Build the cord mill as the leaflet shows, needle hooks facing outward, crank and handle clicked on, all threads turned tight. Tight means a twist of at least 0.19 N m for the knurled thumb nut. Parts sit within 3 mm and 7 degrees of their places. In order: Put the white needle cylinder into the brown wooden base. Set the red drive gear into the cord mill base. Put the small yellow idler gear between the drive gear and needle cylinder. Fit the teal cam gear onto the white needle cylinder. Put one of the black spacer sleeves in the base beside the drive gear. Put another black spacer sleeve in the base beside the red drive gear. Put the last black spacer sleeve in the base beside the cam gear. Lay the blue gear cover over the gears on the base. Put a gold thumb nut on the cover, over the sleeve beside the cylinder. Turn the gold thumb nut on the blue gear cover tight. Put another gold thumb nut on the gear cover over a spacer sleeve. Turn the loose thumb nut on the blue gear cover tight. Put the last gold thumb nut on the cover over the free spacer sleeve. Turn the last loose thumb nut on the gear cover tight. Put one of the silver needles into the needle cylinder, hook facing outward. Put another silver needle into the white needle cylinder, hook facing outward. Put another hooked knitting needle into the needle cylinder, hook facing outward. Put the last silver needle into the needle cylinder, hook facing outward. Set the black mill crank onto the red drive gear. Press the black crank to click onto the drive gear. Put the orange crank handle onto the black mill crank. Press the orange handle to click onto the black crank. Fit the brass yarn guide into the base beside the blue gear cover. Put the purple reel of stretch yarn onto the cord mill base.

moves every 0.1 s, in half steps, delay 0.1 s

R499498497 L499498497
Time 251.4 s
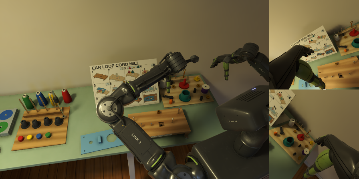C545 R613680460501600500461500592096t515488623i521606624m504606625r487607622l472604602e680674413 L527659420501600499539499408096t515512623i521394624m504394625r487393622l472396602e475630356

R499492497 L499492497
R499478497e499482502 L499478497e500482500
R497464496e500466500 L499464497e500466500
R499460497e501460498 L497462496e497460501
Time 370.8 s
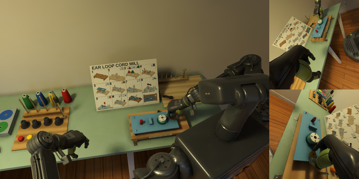C545 R548726418501600499404502530008t515531624i515563626m507545563r490542556l478541551e638655442 L435692351501600500440500420025t515481625i515426625m507456574r490459566l479461560e452653269

R506502501500604500500
R504502501500604498500e385544512
R506502499500600498500e381536501
R504502499502584498500e397508500
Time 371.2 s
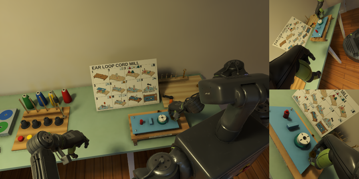C545 R548726418499600498451502587009t516530624i515562626m507545563r490542556l478541551e620664445 L435692351501600500440500420025t515481625i515426625m507456574r490459566l479461560e452653269

R504502499503564496500e417484499
R506500499501534496500
R506500499500512498500
Rt500517495r500501500l500501500
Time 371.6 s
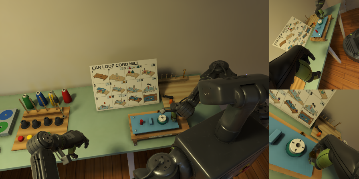C545 R548726418499600499496501600009t516530624i515562626m507545563r490542556l478541551e604664444 L435692351501600500440500420025t515481625i515426625m507456574r490459566l479461560e452653269

hold
Rt500512497i502487496e492492499
Rt500504499i501496499r500499500l500499500
Rt500499500i500501500e490486499
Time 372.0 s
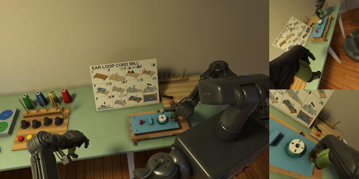C545 R548726418499600499498501600009t516529624i515562626m507545563r490543556l478542551e603663444 L436692351501600500439500420025t515481625i515426625m507456574r490459566l479461560e452653269

Rt500497500i499504500
Rt500495500i499506500m500500501
R502498498t500494500i500508500m500500502r500499502l501500501
Rt500497500i500505500m500499507r500499506l501499505
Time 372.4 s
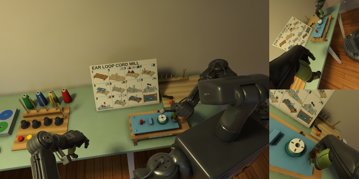C545 R548727418500600499498501600014t516526624i515566626m507545563r490542556l478541551e603662445 L436692351501600500439500420025t515481625i515426625m507456574r490459566l479461560e452653269

Ri500502500r500499505l501499504
Rm499500506l501498504
Rm500500502r500500502l500499505e494490499
R502496500500494500500m500500502r500500502
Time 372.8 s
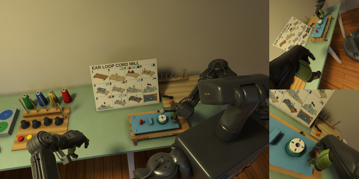C545 R548727418500600499497501600019t516523624i515571626m507544570r490541561l479540555e603662444 L435692351501600500439500420025t515481625i515426625m507456574r490459566l479461560e452653269

R502492498500472500500t499501500m500500502r500500502e520474505
R502490498500446500500r500500502e546468506
R502488500500420500500m500500502r500500502e580470505
R504488501500404500500m500500502r500500502e607470499
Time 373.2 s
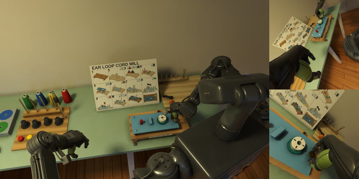C545 R548725418500600499477501597019t515524624i515571626m506544572r490541564l478539559e607656445 L435692351501600500440500420025t515481625i515426625m507456574r490459566l479461560e452653269

R504490501500398502500e618466490
R502496498500398502500e605468482
R502498498500396502500
R500498500500402500500e551446483
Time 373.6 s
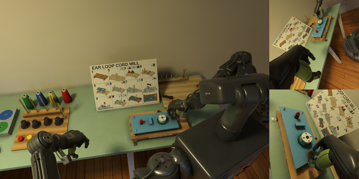C545 R548724418501600499418502557018t515524624i515571626m507544574r490541565l478539560e630650444 L436692351501600500440500420025t515481625i515426625m507456574r490459566l479461560e452653269

R500496502500422502500
R500496500500442502500
R500500498498450502500e467432491
R500498498498452500500
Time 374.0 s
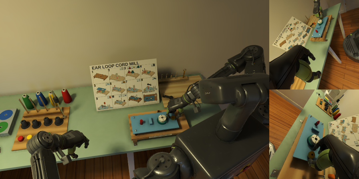C545 R548724417501600500400501501018t515524624i515571626m507544574r490541566l478539560e635639441 L435692351501600500440500420025t515481625i515426625m507456574r490459566l479461560e452652269

R501496504502462500500e446428484
R499496506502472502500e486486496
R502500500500476502500
R504498499500476500500
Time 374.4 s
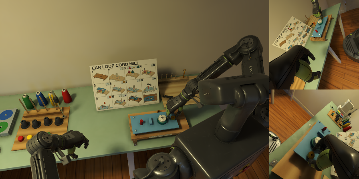C545 R548724418501600500404501472018t515524624i515571626m507544574r490541566l478539560e626626438 L435692351501600500440500420025t515481625i515426625m507456574r490459566l479461560e452653269

R504500499500476500500
R502498498500476500500e525552510
R502498498500478500500
R502498498500478500500e513542506
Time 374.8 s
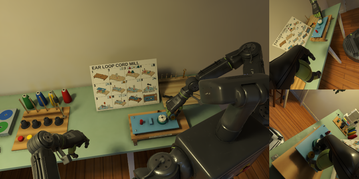C545 R548724418501600500410501456018t515524624i515571626m507544574r490541566l478539560e632637441 L436692351500600500439500420025t515481625i515426625m507456574r490459566l479461560e452653269

R502498500500474500500
R502500500500450500500e490554511
R502500500500420500500
R502500500500404500500
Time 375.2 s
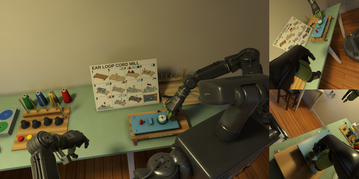C545 R548724418501600500424501435018t515524624i515571626m507544574r490541566l478539560e633647443 L436692351501600500440500420025t515481625i515426625m507456574r490459566l479461560e452653269

R502498498500398500500e419520513
R502498498500396500500
R502498498500396500500e411506504
R502500498500398500500
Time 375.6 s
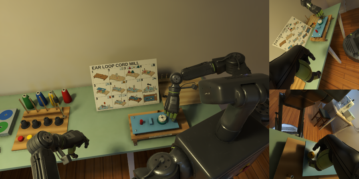C545 R548724418500600500488500401018t515524624i515571626m507544574r490541566l478539560e618653445 L435692351501600500440500420025t515481625i515426625m507456574r490459566l479461560e452653269

R504500499502398500500e414494492
R504504501502398500500e415486488 Le500500500
R504506501502398498500t500503500i500494499e423488485
R502508500502410500500t500504500i500493499e437492485
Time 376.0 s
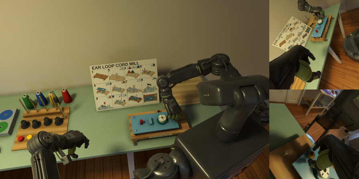C545 R548725418500600500560500420018t515524624i515571626m507544574r490541566l478539560e600653444 L436692351501600499439500420025t515481625i515426625m507456574r490459566l479461560e452654269

R502514498500428500500t500504500i500494500e455498488
R502508498500458500500t500504500i500496500e475498492
Rt500501500i500499500
Rt500505499i501494498m500500499r500500499l501500499
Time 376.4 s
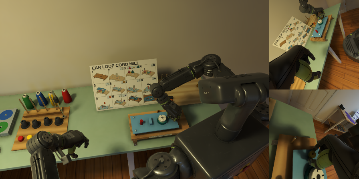C545 R548727418500600500592500461012t515528624i515565626m507544574r490541566l478539560e590652442 L435692351501600500440500420025t515481625i515426625m507456574r490459566l479461560e452652269

Rt501509497i502491497m500500497r500500497l501500497
R502498500
Rt501510498i501490498m500500497r500500497
R502498500500522500500t501510498i501489498m500500497r500500497l501501497
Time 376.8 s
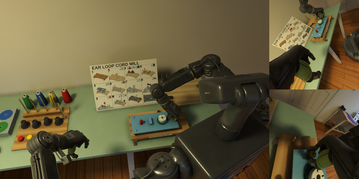C545 R548727418500600500592500462010t515529624i516564625m507544571r490541563l479539557e590652442 L435692351501600500440500420025t515481625i515426625m507456574r490459566l479461560e452652269

R504498501500550500500t502511498i502488497m500500497
R504498501500578500500t502512497i502487496m500500497r500500497e545508512
R504498501500598500500t503511497i501489497m500500497r500500497l500500498e561502513
R504498503500608500500t504513497i501488497m500500497l500500498 Le500506500
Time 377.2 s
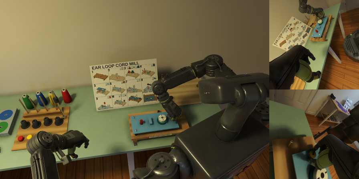C545 R548727418500600500575500434010t513529624i516563625m507544568r491541560l479540554e595653443 L435692351501600500440500420025t515481625i515426625m507456574r490459566l479461560e452652269

R504498501500610500500t504515496i502487496m500500497r499501498l500500498
R504498501500610502500t505517495i503485495m500500497r499501498l500501498
R504498501500612502500t505518495i503483494m500501498e601496500
R504498501500612502500r500501499l500501499 Le500502500
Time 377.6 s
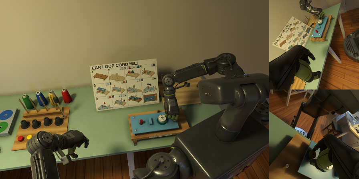C545 R548727418501600501504501400009t513529624i515563625m507544564r490541557l479540552e613653445 L435692351501600500440500420025t515481625i515426625m507456574r490459566l479461560e452653269

R504498499500610500500t505517495r500502499l500501499
R504498499498598502500
R504498499500582502500e548464487
R504498499500574500500
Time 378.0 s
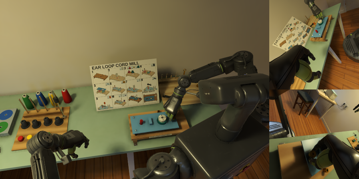C545 R548727418501600500432501427009t514530624i515563625m507545563r490543556l478542551e630649443 L436692351501600500440500420025t515481625i515426625m507456574r490459566l479461560e452653269

R505498497500562500500e499436490
R505498497500550502500e491444491
R505498495500542502500e499474494
R505498493498540500500e520516499
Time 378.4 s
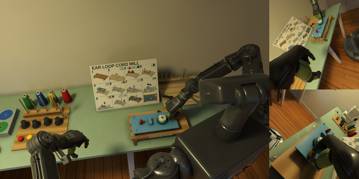C545 R548727418501600500406501465009t514530624i515563625m507545563r490543556l478542551e632638441 L435692351501600500440500420025t515481625i515426625m507456574r490459566l479461560e452653269

R505498495498540500500e534548503
R505498495500546500500t506517495
R505498495500562500500
R505498495500574500500
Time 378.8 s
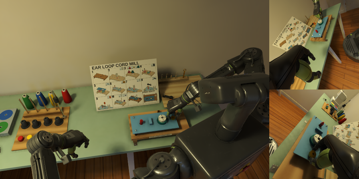C545 R548727418501600499400501496009t514530624i515564625m507545563r490543556l478542551e637645441 L435692351501600500440500420025t515481625i515426625m507456574r490459566l479461560e452652269

R503498496500586500500
R503498496500600500500
R503498494502608500500e404548521
R501498494502610500500
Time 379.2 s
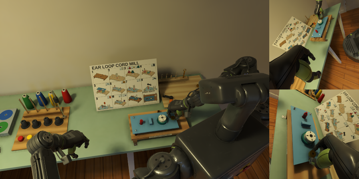C545 R548727418501600498417502556009t515530624i515564625m507545563r490543556l478542551e633659443 L436692351501600500440500420025t515481625i515426625m507456574r490459566l479461560e452652269

R501498496502602500500
R501498496500584500500e401522498
R501498496500556500500e428494498
R500496498502526500500
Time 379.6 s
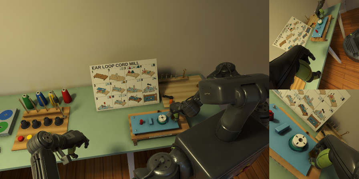C545 R549727418500600498476502597009t515530624i515564625m507545563r490543556l478542551e611667445 L435692351501600500439500420025t515481625i515426625m507456574r490459566l479461560e452653269

hold
hold
hold
Rt502508498i501491498
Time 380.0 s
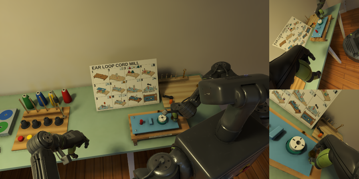C545 R549727418500600499487501599009t516530624i515564625m507545563r490543556l478542551e607666445 L436692351501600500439500420025t515481625i515426625m507456574r490459566l479461560e452653269

Rt499500500i500500501e494488501
Rt500498500i500502500
Rt500496500i500504500
Rt500495500i500505499m500500502r500499502l500499501
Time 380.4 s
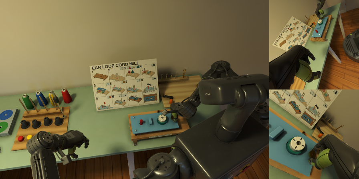C545 R548727418500600499487501599012t515528624i515566626m507545563r490543556l478542551e606664445 L435692351501600500440500420025t515481625i515426625m507456574r490459566l479461560e452653269

Rm500500504r500497503l500498505
Rm500500506r500499505l500499504
Rm499500506r500499503l501498504
Rm499500506r500501505l501499504e494492499
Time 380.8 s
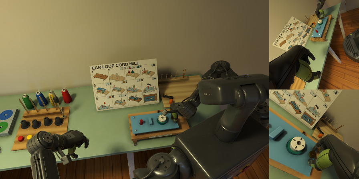C545 R548727418500600499487501599019t515524625i515570625m507545568r490541560l478540555e606664445 L435692351501600500440500420025t515481625i515426625m507456574r490459566l479461560e452653269

Ri500499500m500500502r500499505l501499504e490484499
R500494500500486500500m500500502r500499505
R500490500500458500500m500500502
R502488500500430500500l500500501
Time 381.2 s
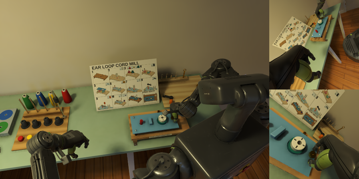C545 R548726418500600499479501598019t515524625i515570625m506544572r490540565l479539559e606662445 L435692351501600500439500420025t515481625i515426625m507456574r490459566l479461560e452653269

R504486501500408500500
R504488499500394500500m500499501
R502492498500388500500e614460482
R502496498500394502500e582456477
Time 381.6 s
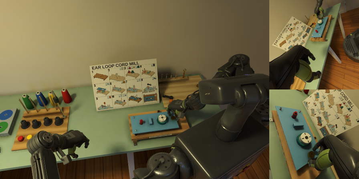C545 R548724418502600499421502561018t515524625i515570625m506544574r490540566l479539559e626655444 L436692351501600500439500420025t515481625i515426625m507456574r490459566l479461560e452653269

R500498500500408502500
R500498500498418502500e510438489
R500496502498432502500
R499496504500450502500
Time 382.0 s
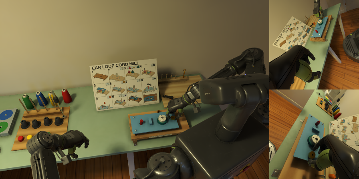C545 R548724417502600499400502499018t515524625i515570625m506543574r490540566l479539560e637644441 L436692351501600500440500420025t515481625i515426625m507456574r490459566l479461560e452653269

R502500500500460502500
R502498502502462500500e478474497
R502498502502462500500
R502500498500458500500e517558510
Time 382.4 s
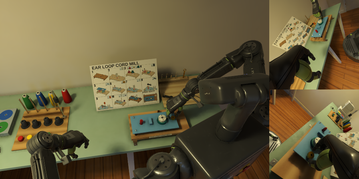C545 R548724418501600500405501469018t515524625i515570625m506543574r490540566l479539560e631633440 L435692351501600500440500420025t515481625i515426625m507456574r490459566l479461560e452653269

R502498498500442500500e518590515
R504498501500426500500e500594514
R504498501500414500500
R502500498500402500500
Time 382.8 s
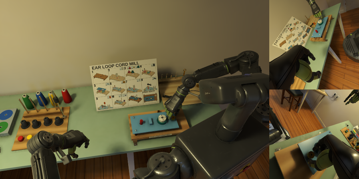C545 R548724418501600500429501430018t515524625i515570625m506543574r490540566l479539560e634649443 L436692351500600500439500420025t515481625i515426625m507456574r490459566l479461560e452653269

R501498496500392500500e413524514
R500498498500388500500
R502498500500388500500e398506504
R504500499500390500500
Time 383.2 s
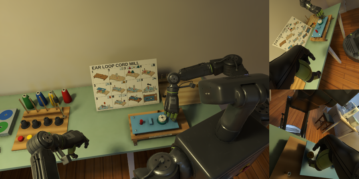C545 R548724418500600500500500400018t515524625i515570625m506543574r490540566l479539560e618656445 L435692351501600500440500420025t515481625i515426625m507456574r490459566l479461560e452653269

R504502499502390500500e404490491
R504508499502390500500e409478485
R504508501502396500500t500506500i500495500e422482483
R504510501502414500500e443494486 Le500498500
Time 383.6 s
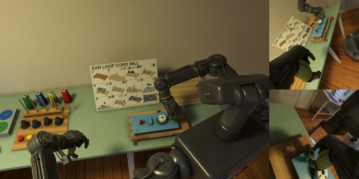C545 R548725418499600500573500432018t515524625i515570625m506543574r490540566l479539560e598654444 L435692351501600499439500420025t515481625i515426625m507456574r490459566l479461560e452653269

R504510501502438500500i500495500
R502506500502470500500t500505500i500495500
Rt500505500i500499500
R502498500500500500500t501505499i501495499
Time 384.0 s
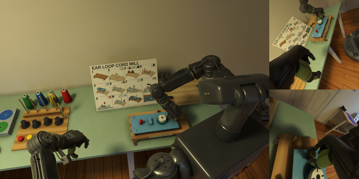C545 R548727418500600500593501463010t515529625i515565626m506543574r490540566l479539560e590653442 L435692351501600500440500420025t515481625i515426625m507456574r490459566l479461560e452653269

R502498500500500500500t501510496i501489496m500500498r500500497l501501498
Rt502516494i503483494m500500497
R502498498500510500500m500500497r500500497l501500497
R502498498500536500500t502516495i503484495m500500497r500500497l500500497
R502498500500564500500m500500497r500500497e531504508
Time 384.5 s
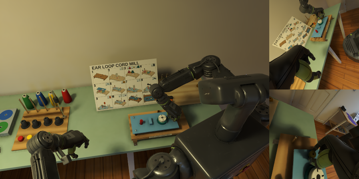C545 R548727418500600500592500461008t515531624i516564625m506543571r490540563l479540557e590654442 L435692351501600500440500420025t515481625i515426625m507456574r490459566l479461560e452653269

R502498500500590502500m500500497r500500497l500500498 Le500500500
R504496501500604502500m500500497r500500497l501501498
R504498501500610500500
R502498500500610500500t503516495m500500497r500501497l500501498e588506508
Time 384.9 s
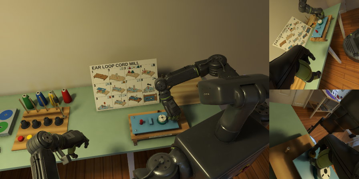C545 R548727418500600501553501415008t514531624i516564625m506543568r490540560l479540554e601655444 L435692351501600500440500420025t515481625i515426625m507456574r490459566l479461560e452653269

R502496498500610502500
R504498499500610502500e595494497
R504498501500610502500t504516495m500501498r499501499l500501498 Le500500500
R504496499500604502500e577474486
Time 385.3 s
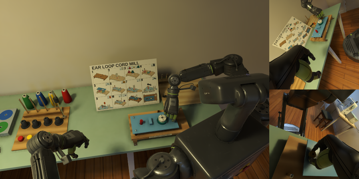C545 R548727418501600501473501404008t514531624i516563625m506543565r490541557l479541552e621655445 L436692351501600500440500420025t515481625i515426625m507456574r490459566l479461560e452652269

R504496499500590502500
R502498498500576502500m500501499r500502499e534452489
R502498498500568500500
R502496498500558500500
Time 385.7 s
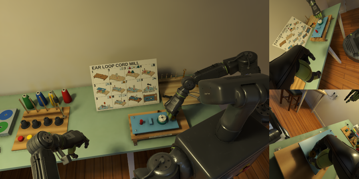C545 R548727418501600500418501442008t515531624i516563625m506545563r490542556l478542551e633648443 L436692351501600500440500420025t515481625i515426625m507456574r490459566l479461560e452653269

R503498496500550500500e505472495
R503498494500546500500e519514497
R505498497500548502500
R505498497500554500500
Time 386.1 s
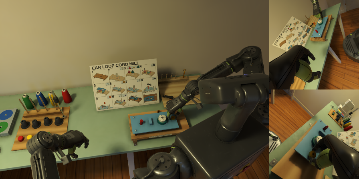C545 R548727418501600499402501478009t514530624i516563625m506545563r490543556l478542551e635643441 L435692351501600500439500420025t515481625i515426625m507456574r490459566l479461560e452653269

R503498496500566500500
R502498498500574500500
R502498498500586500500t506517495
R502498498500602500500
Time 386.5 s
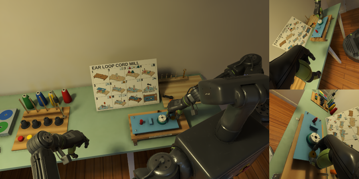C545 R548727418501600499403501524009t514531624i516563625m506545563r490543556l478542551e639654441 L436692351501600500439500420025t515481625i515426625m507456574r490459566l479461560e452653269

R502498498500610500500e402548519
R503498496500612500500
R501498496502602498500e382544506
R501498496500584498500e397522498
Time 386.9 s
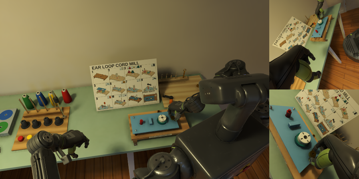C545 R548727418499600498447501585009t515531624i516563625m506545563r490543556l478542551e621665445 L436692351500600500440500420025t515481625i515426625m507456574r490459566l479461560e452653269

R500496498500554498500e432498499
hold
R502496498502506498500
hold
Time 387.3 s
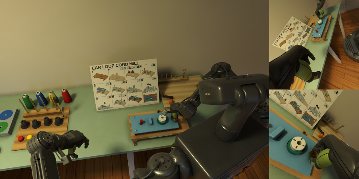C545 R548727418499600499486501599009t515531624i516564625m506545563r490543556l478542551e607667445 L435692351501600500440500420025t515481625i515426625m507456574r490459566l479461560e452653269

hold
Rt504515495
Rt502507498i501493498
Rt500499500i500501500e494488501
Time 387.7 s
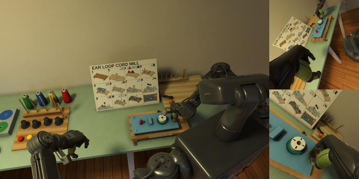C545 R548727418499600499487500599009t516531624i516564625m506545563r490543556l478542551e607667444 L436692351501600500440500420025t515481625i515426625m507456574r490459566l479461560e452653269

Rt500498500i500502500
Rt500496500i500504500
R502498500t500496500i500503500
hold
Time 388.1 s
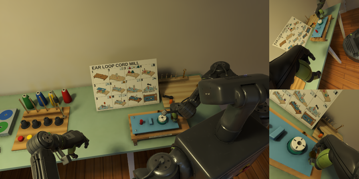C545 R548727418500600499487501599014t515528624i516567625m506545563r490543556l478542551e606665445 L435692351501600500440500420025t515481625i515426625m507456574r490459566l479461560e452653269

Rt500497500m500499505r500499502l500499501
Rm500499506r500498506l500498505
Ri499501500m500500506r500499504l500498504e496488501
R502496500m500500506r500499503l501499506
